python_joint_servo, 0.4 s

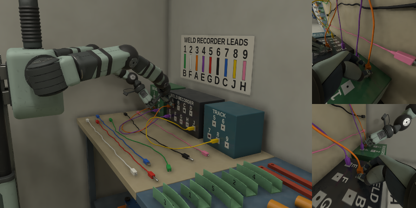R joints 103 -14 29 48 -5 -12 -89, 673 123 110, 64 -1 -77, 2 100 0, 1, tips 14 31 104, 14 51 105, 6 38 53, -8 36 47. L joints 102 23 -7 49 -41 -24 -107, 670 338 47, 63 22 -74, 3 95 30, 1, tips 14 -30 104, 14 -51 106, 6 -38 53, -9 -36 47. Torso joints 765. Base. Camera -24 -1123 466, 43 87 -24, 90 -44 0
right.servo_j([1.806, -0.253, 0.498, 0.842, -0.082, -0.207, -1.555])
right.gripper.move(0.001)
right.move_thumb(0.014, 0.031, 0.104)
right.move_index(0.014, 0.051, 0.105)
right.move_middle(0.006, 0.038, 0.053)
right.move_ring(-0.008, 0.036, 0.047)
left.servo_j([1.781, 0.394, -0.130, 0.863, -0.709, -0.424, -1.864])
left.gripper.move(0.001)
left.move_thumb(0.014, -0.030, 0.104)
left.move_index(0.014, -0.051, 0.106)
left.move_middle(0.006, -0.038, 0.053)
left.move_ring(-0.009, -0.036, 0.047)
torso.move(0.765)
base.move(0.000, 0.000, 0.000)

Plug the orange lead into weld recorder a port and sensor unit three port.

right.servo_j([1.890, -0.234, 0.510, 0.979, -0.077, -0.145, -1.541])
right.gripper.move(0.003)
right.move_thumb(0.014, 0.029, 0.104)
right.move_index(0.014, 0.054, 0.105)
right.move_ring(-0.008, 0.036, 0.048)
left.servo_j([1.864, 0.380, -0.186, 0.993, -0.718, -0.370, -1.889])
left.gripper.move(0.002)
left.move_thumb(0.013, -0.030, 0.103)
left.move_index(0.013, -0.052, 0.106)
left.move_middle(0.006, -0.037, 0.053)
left.move_ring(-0.009, -0.035, 0.048)
base.move(0.001, 0.000, -0.001)
